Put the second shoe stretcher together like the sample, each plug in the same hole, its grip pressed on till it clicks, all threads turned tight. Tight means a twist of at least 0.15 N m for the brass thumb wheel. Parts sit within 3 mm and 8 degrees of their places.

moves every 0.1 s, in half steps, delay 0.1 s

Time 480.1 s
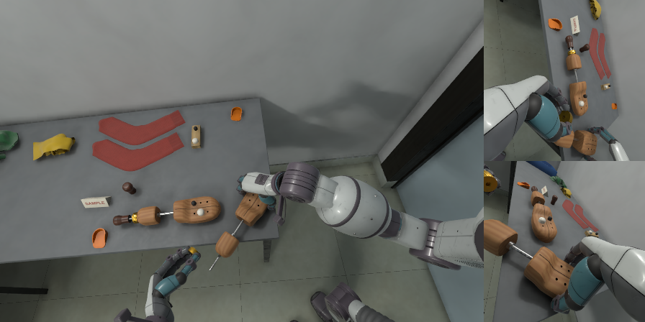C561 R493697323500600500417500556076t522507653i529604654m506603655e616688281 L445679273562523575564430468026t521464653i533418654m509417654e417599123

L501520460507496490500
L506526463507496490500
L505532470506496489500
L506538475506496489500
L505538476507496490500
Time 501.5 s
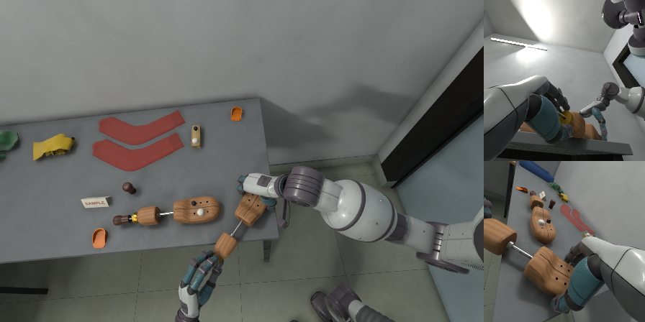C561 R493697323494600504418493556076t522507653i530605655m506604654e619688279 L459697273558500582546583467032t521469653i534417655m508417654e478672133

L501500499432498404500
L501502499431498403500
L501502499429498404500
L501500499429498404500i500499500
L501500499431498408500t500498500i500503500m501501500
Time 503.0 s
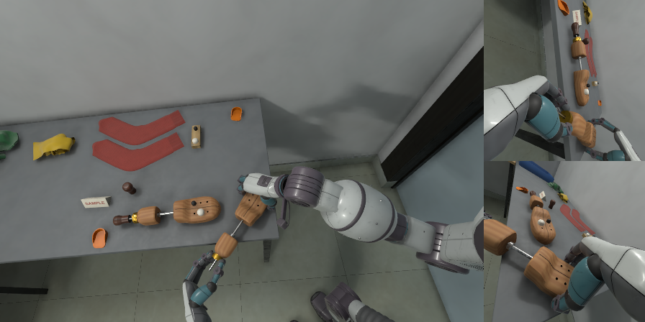C561 R493697323494600504418493556076t521507653i530605655m506604654e619688279 L459697273557500582574456449027t522465653i534419655m509418654e456642112

L499500499565498590500t502478493i498513496
L499502499571498596500t502479494i498512497m500510496
L499502499571498596500t502481495i498511497m500509497
L497502500571498596500t502482495i498510497
L499502499571500596500t501483495m499508497
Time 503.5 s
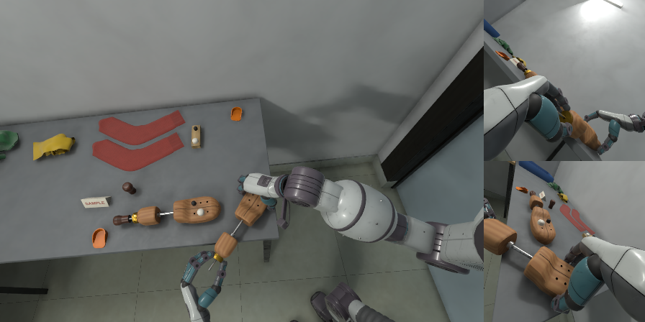C561 R493697323494600504418493557076t522507653i530605655m506604654e619688279 L459697273556501583570553452027t521466653i534419655m509418654e477665123

L499500499571500596500t501484496i498509498
L499500499569502597500
L497500500569502597500
L497500500558502580500
L497502500533502543500m500507498
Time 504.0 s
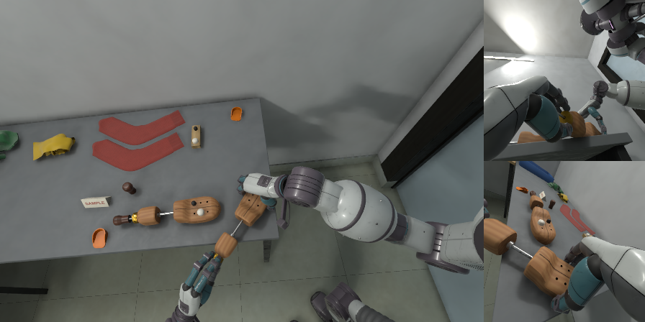C561 R493697323494600504418493556076t522507653i530605655m506604654e619688279 L459697273556500583506600496028t521467653i534419655m508419654e475675141

hold
L500500497
Lt502485496i499508497m500506497
L499500499500502503500t501492499i499504499m500503499
L499500499504502507500t500499500i500501500m500501500
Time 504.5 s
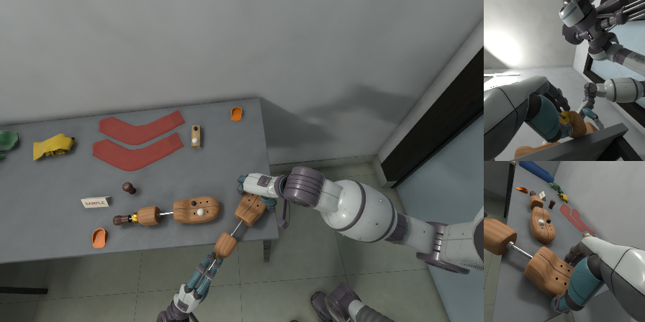C561 R493697323494600504418493556076t522507653i530605655m506604654e619688279 L459697273557500582494600504028t521467653i534419655m508418654e472676147

L499500499493500490500t500501500i500499500m500499500
L501500499467500451500
L501500499442500420500t500500499i500499500m500499500
L500500497434500406500t500501500i500498500m500498500e534466409
L500500497432498404500t500503500i500496500m500496500
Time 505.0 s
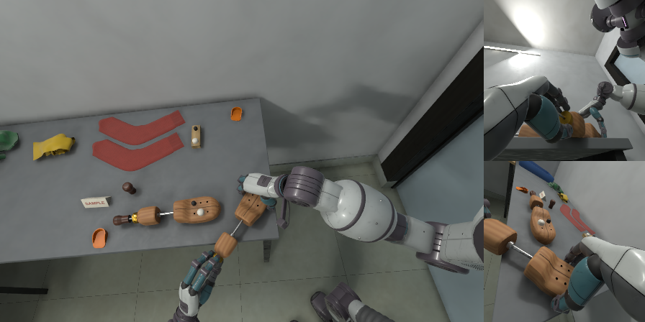C561 R493697323494600504418493556076t522507653i530605655m506604654e619688279 L459697273558500582538588473032t521469653i534417655m508417655e476672135

L501502499432498404500t500503500m500497500
L501500499431498403500t500501500i500497500
L500502497431498403500
L501500499429498404500t501499500
L501500499431500406500
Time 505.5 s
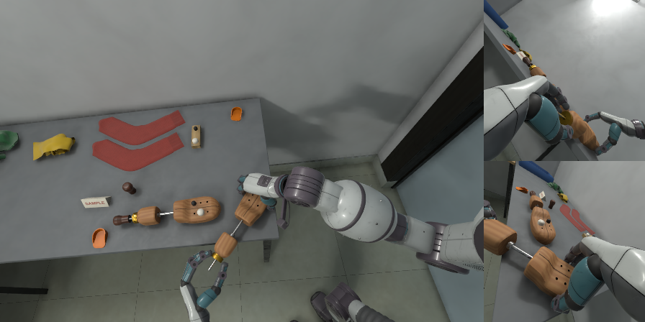C561 R493697323494600504418493557076t522507653i530605655m506604654e619688279 L459697273557499582582503443037t521471653i534413655m508414655e469654115

L503500500434500411500t500496500i500505500m501504500
L501500499442500423500t500495500i500507500m501505500
L503500500450500434500t500495500m500505500
L500500500458500448500t500499500i499502500m500501500
L499500499474502470500t501491498i499505498m499505498
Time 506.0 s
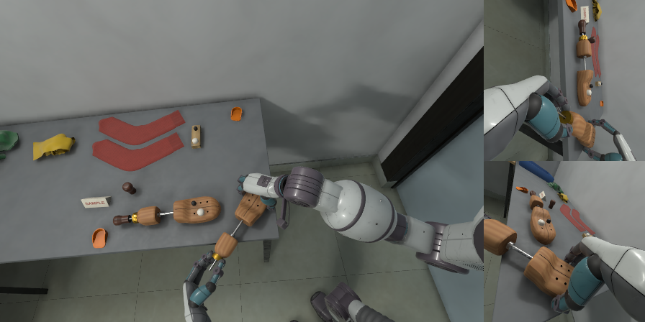C561 R493697323494600504418493556076t521507653i530605655m506604654e619688279 L459697273556499583560432458029t521468653i534419655m509418655e447636113

L500500500494502497500t502480495i498510497m499509496
L501500501519502529500t503475492i498513496m499512495
L500500500536500551500t502477493m500510496
L499500499546498564500
L499500499557498579500t501479494
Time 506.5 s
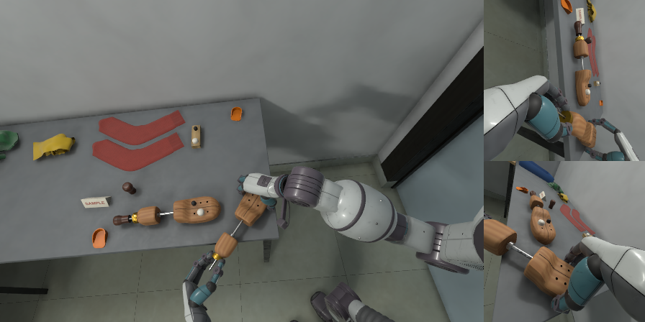C561 R493697323494600504418493556076t521507653i530605655m506604654e619688279 L459697273557500582572453450026t522465653i534419655m509419654e454641112

L499500499565498590500t501480494m500510497
L499502499569498594500
L499502499571498596500t501481495i499511497m500509497
L499502499571500596500t501482495
L499500499571500596500t501483495i499510497m500508497
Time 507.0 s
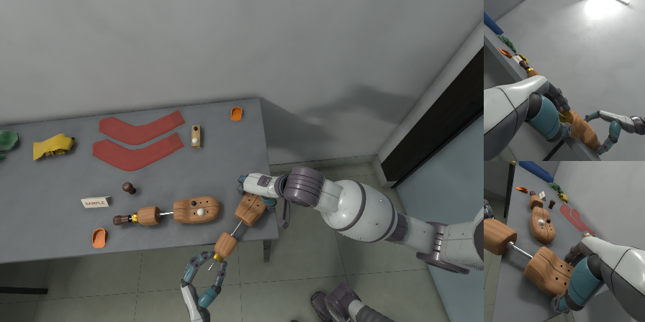C561 R493697323494600504418493556076t521507653i530605655m506604654e619688279 L460697273556501583575540448026t521465653i534420655m509419654e473659118

L497500500571500596500t501484496i498509498
L499500499571500596500m500507497
L499500499569502597500t501485496i498508498
L499502499562502587500t501490498i499505499m500505499
L497500500540504556500t500497500i500501500m500501500
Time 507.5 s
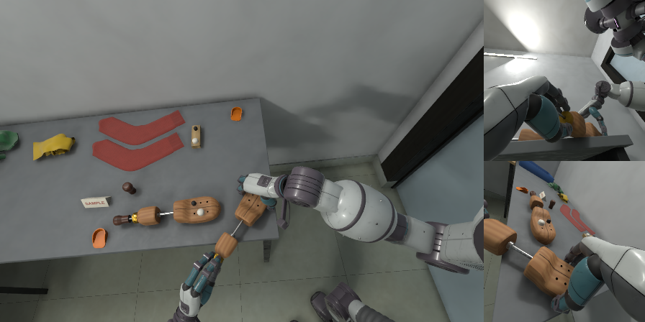C561 R493697323494600504418493556076t521507653i530605655m506604654e619688279 L459697273555500583503600498027t521466653i534420655m509419654e472675144

L499500499511504514500t500501500i500499500m500499500
L499500499474502464500
L500500497447502426500i500499499m500499499
L501500499435502407500t500500499i500499500m500499500
L501500499432500404500t501502500i500496500m500496500e524456407
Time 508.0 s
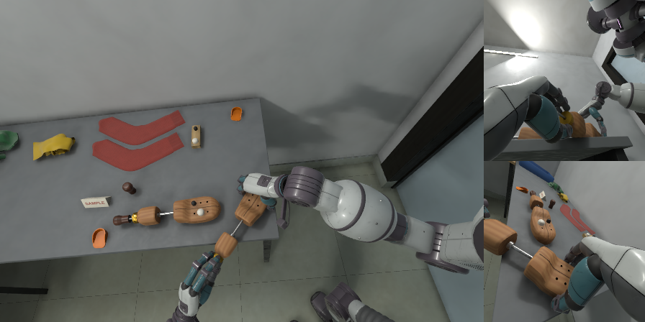C561 R493697323494600504418493556076t521507653i530605655m506604654e619688279 L459697273557500582527594481031t520469653i534418655m509417654e473673140

L500502497431498403500t501503500i500496500
L500502497431498403500
L501500499432498404500t500501500
L500500500431498406500t500499500
L501500499429498404500
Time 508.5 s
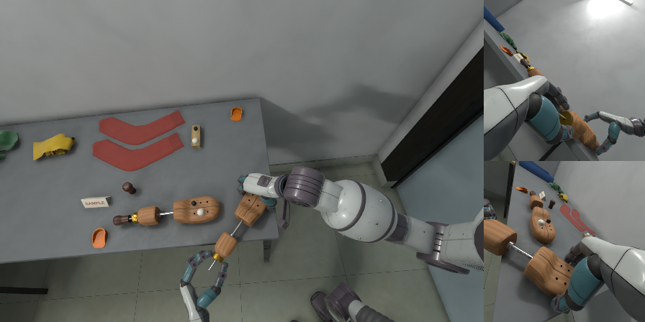C561 R493697323494600504418493557076t521507653i530605655m506604654e619688279 L459697273558499582580518443037t521471653i534414655m509414655e471658118

L501500499431500408500t500497500i500503500m500503500
L503500500439500420500t500495500i500505500m500505500
L501500501446500430500t500495500i500505500m500505500
L501500501457500444500t500496500i500504500m500501500
L499500499474502467500t501491498i499504499m500504498
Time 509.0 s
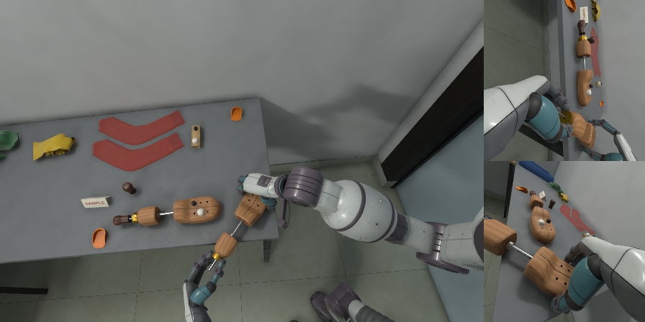C561 R493697323494600504418493556076t521507653i530605655m506604654e619688279 L459697273556499583561433458030t521467653i534418655m509417655e448636113

L500500500494502497500t502481494i498509497m499509496
L500498503519502531500t503476492i498511496m499511495
L500500500537500553500t503477493i498512496m499511496
L499500499548498567500t503475492i498513496m500512496
L499500499558498580500t503474492i498514496
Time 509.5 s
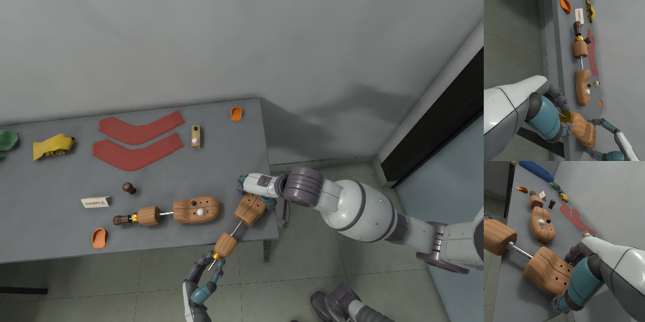C561 R493697323494600504418493556076t522507653i530605655m506604654e619688279 L459697273557500582570447451026t522465652i534418654m509419654e448637113

L499500499566498592500
L497502497571498596500t502475492i498513496m499511496
L499502499571498596500t502476492
L499500499571498596500t502478493i498512497m499510496
L499500499571500596500
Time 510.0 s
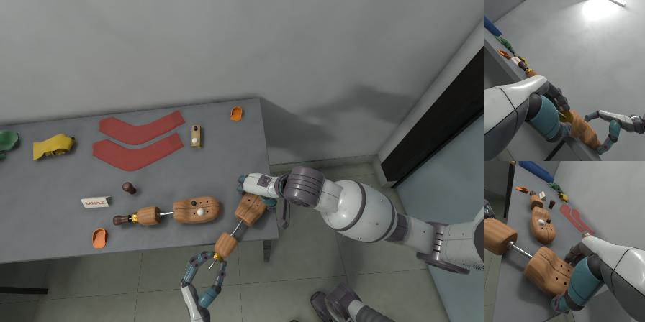C561 R493697323494600504418493556076t522507653i530605655m506604654e619688279 L460697273556501583571551452026t521465653i534419654m508419654e474663122

L499500499571500596500
L497500500569502597500t502479494i498511497m500509497
L499500499569502597500
L497500500560502582500t502480494
L499500499535502547500i499510497m500508497
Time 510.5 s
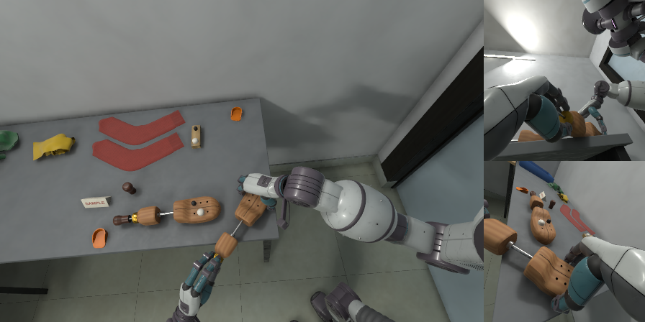C561 R493697323494600504418493556076t522507653i530605655m506604654e620688279 L460697273556500583508600494026t521465653i533419654m508419654e472673140

hold
hold
L499500499501502501500t502481494
L499500499
hold
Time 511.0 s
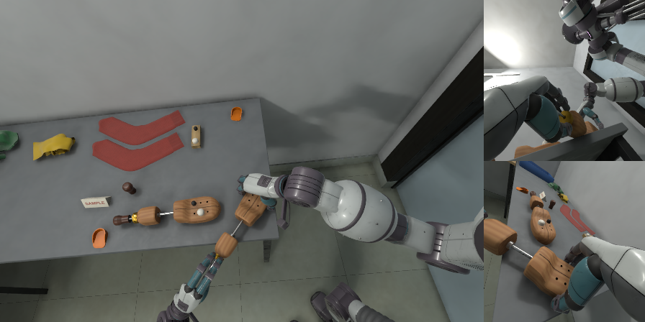C561 R493697323494600504418493556076t522507653i530605655m506604654e620688279 L459697273556500583495600504026t521465653i534419654m508419654e469675146

Lt502482495i499509497m500507497
L499500499503500503500t501492498i499504499m500503499
L499500499504500507500t500501500i500499500m500499500
L499500499486500480500
L499500499459502440500i500499500m500499500
L501500496438502413500t500499500i500499500m500499500
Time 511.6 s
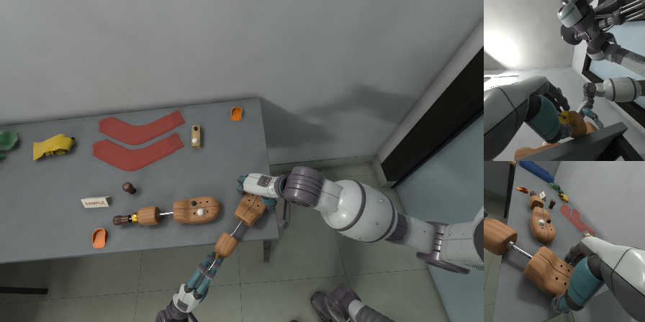C561 R493697323494600504418493556076t522507653i530605655m506604654e620688279 L459697273557500582504600498030t521468653i534418654m508418654e471674142

L500500497432500404500t500501500i500498500m500498500
L500500497431498403500t501501500i500498500m500498500
L500500497431498403500
L501502499432498404500
L501502499431498406500
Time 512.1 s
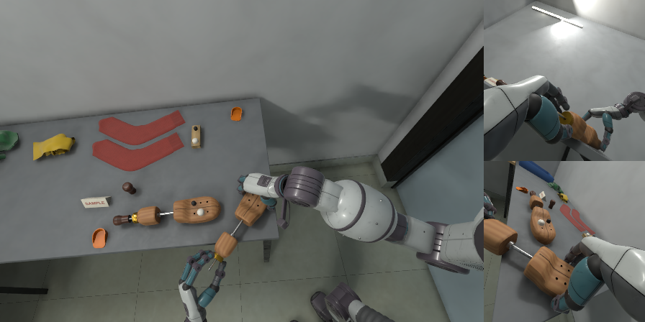C561 R493697323494600504418493556076t522507653i530605655m506604654e619688279 L459697273558500582572547449034t521470653i534415654m508416654e470660120

L501500499429498404500
L503500497429500404500m501500500
L504502499435500413500t500496500i500504500m501503500
L503500500442500423500t500495500i500505500m501504500
L501500501449500433500m500504500
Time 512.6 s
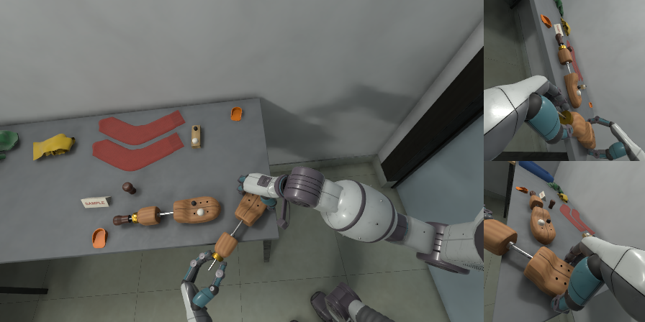C561 R493697323494600504418493557076t522507653i530605655m506604654e619688279 L459697273557499582574458448033t521469653i534416654m509416654e455642112

L500500500465502456500t501495499i499502499m500501499
Lt502484496i498506498m499506497
L500500500511502520500t504474492i498511497m499511496
L500500500533500549500t504472491i498513496m499512495
L499500499546498567500t503472491i498515496m499513496
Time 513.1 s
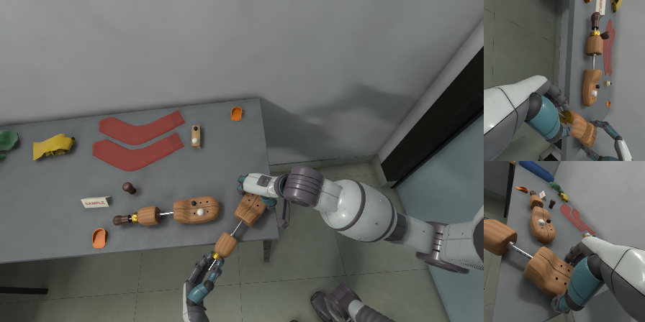C561 R493697323495600504418494556076t522507653i530605655m506604654e619688279 L459697273557499582557429460027t521465653i533418654m509418654e441632115

L497500500557498582500m500513495
L497500500566498592500
L499500499571498596500t503474492
L499500499571498596500t503476492i498513496m499511496
L499502499571500596500t503477493i499512496
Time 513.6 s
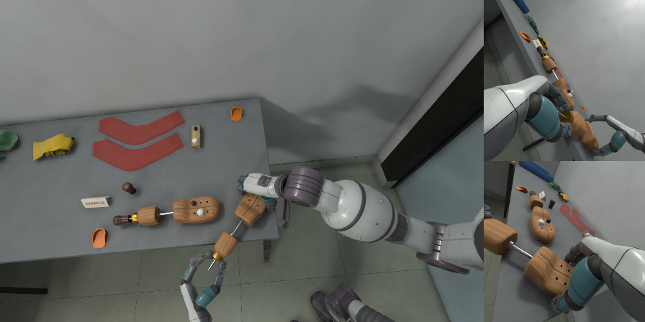C561 R493697323494600504418493557076t522507653i530605655m506604654e619688279 L459697273557501582582508443026t521465653i534419654m509419654e466653115

L499500499571500596500t502479494i499511497m499510497
Rt500532497m501488498 L499500499571500596500t502480494m500509497
L499500499571500596500
L499500499571502596500t502481495i498510498m500508497
L499500499564502589500t502487497i499507498m500506498
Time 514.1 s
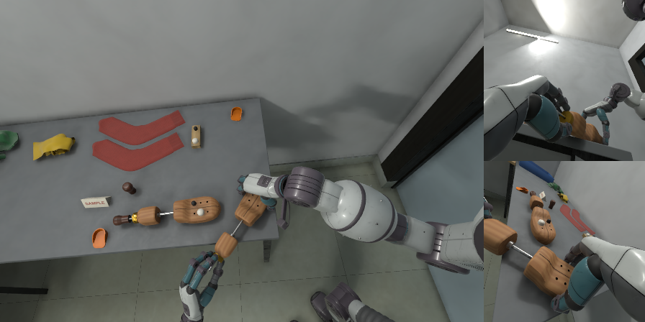C561 R493697323494600504418493556076t522507653i530605655m506604654e620688279 L459697273555500583527594481026t521465653i534419654m509419654e471672139

L497500500543502559500t500496499i500502499m500502499
L500500500514504520500t500500499i500499500m500499500
L501500499478504469500t500500499
L499498499450502428500t500500499i500499500m500499500
L500500497435502407500t501500500i500499500m500499500
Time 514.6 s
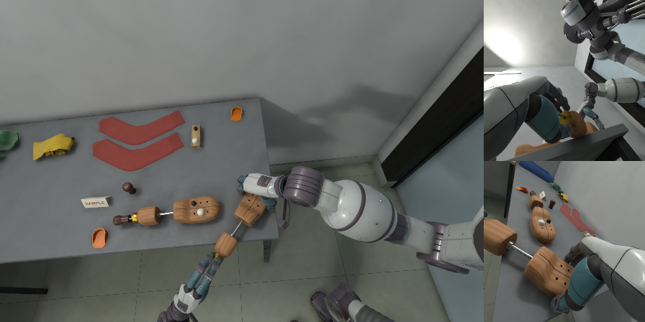C561 R493697323494600504418493556076t522507653i530605655m506604654e619688279 L459697273557500583503600498030t520468653i534418655m509418654e468673144

L500500497432500404500t500502501i500497500m500497500
L501500499431498403500
L501500499431498403500t501501500
L501500499432498404500
L501500499431498406500
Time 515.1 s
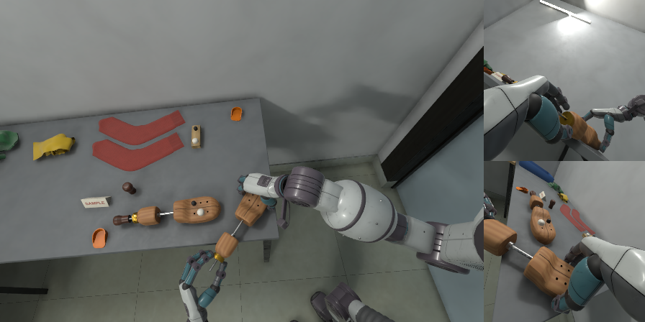C561 R493697323494600504418493556076t521507653i530605655m506604654e620688279 L459697273558500582571549450036t520471653i534415655m509415654e470661122

L501500499431500406500t500499500
L503500500432500407500t501500500i499503500m501502500
L501500501438500416500i499506500m501505500
L501500501443500427500m500505500
L500500500456502443500t500497500i500501500m500501500
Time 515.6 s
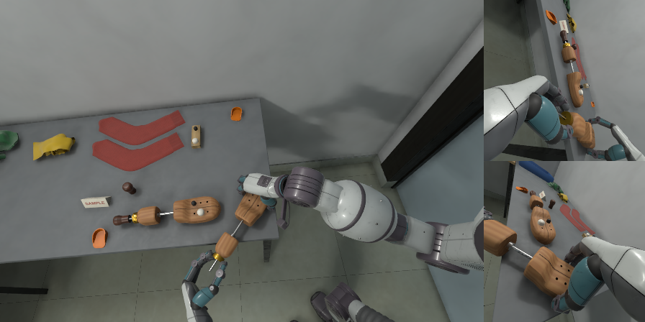C561 R493697323494600504418493557076t521507653i530605655m506604654e619688279 L459697273557498582572452450034t521471653i533417655m509417655e452640112

L500500500472502466500t501488498i500503498m499503498
Rt502532497 L500500500494502497500t502477494i499508497m499508496
L500500500519500531500t503471491i498514495m499513494
L500500500537500556500i498513496
L499500499548498570500i498515496m500513495
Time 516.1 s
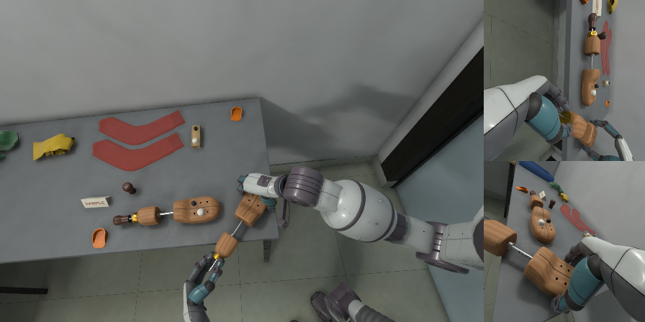C561 R493697323495600504418494556076t521507653i530605655m506604654e619688279 L459697273557500582560432458026t522466652i533419654m508419654e444633114

L497500500561498583500t501474492e609588497
L497502500568498593500
L499502499571498596500i498514496
L499500499571498596500t501475493i498513496m500512496
L499502499571500596500t501476493i498512496m500511496
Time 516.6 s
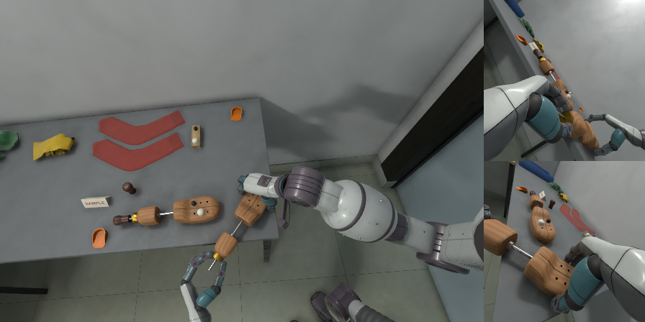C561 R493697323494600504418493557076t522507653i530605655m506604654e619688279 L459697273557500582580524445026t523466652i534420654m509420654e470658119

L499502499569500597500t500478494
L499502499571500596500t500479494i498511497m499510496
L499500499571500596500t500480494i499510497m499509496
L499500499571502596500
L497500500558502580500t500481495e478526575
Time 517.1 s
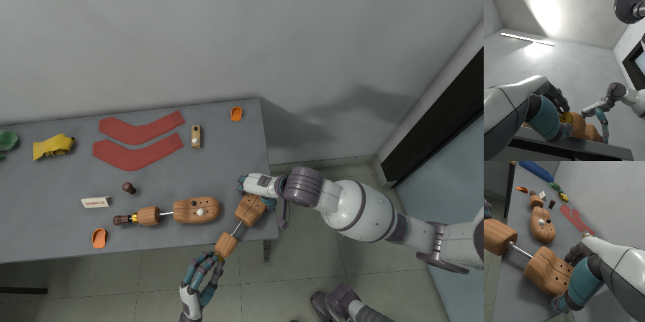C561 R493697323494600504418493556076t522507653i530605655m506604654e619688279 L460697273556500583523596484026t522466653i534420654m508420654e470672140

L497502500532502544500
hold
Lt500480494
hold
Lt500482495i498509497m500508497
